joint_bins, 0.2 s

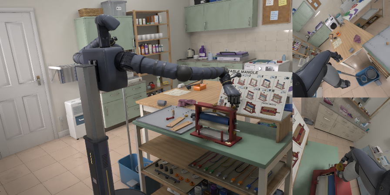R joints 58 65 -60 59 44 -96 110, 471 -682 232, 1 0 -100, -48 -88 0, 12, tips 14 27 124, 15 64 126, 6 45 64, -10 42 57, -21 41 52. L joints 76 83 -38 128 86 -94 42, 410 345 512, 0 1 -100, -100 0 0, 75, tips 15 -2 125, 24 -92 125, 6 -92 126, -10 -40 66, -21 -40 59. Torso joints 903. Base. Camera -815 -1356 701, 63 73 -26, 74 -67 -8

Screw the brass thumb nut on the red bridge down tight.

143 103 134 77 121 109 152 33 126 118 130 126 138 130 128 127 129 128 127 129 128 127 128 128 128 128 128 128 128 128 200 128 128 128 128 128 128 128 128 128 128 128 128 128 128 128 128 128 128 128
